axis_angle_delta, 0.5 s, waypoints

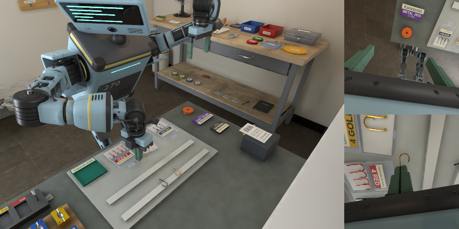R 528 -226 46, 0 0 -100, 99 17 0, 1. L 429 228 317, 0 0 -100, 0 -100 0, 110. Base. Camera 1045 -602 687, -56 60 -57, 72 69 2

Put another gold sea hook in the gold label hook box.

right position: -2.4 4.2 0.0; rotation: 0.01 -0.01 1.00 59.5; gripper: 0.0
left position: 0.0 0.0 0.0
base: 0.0 0.0 0.0
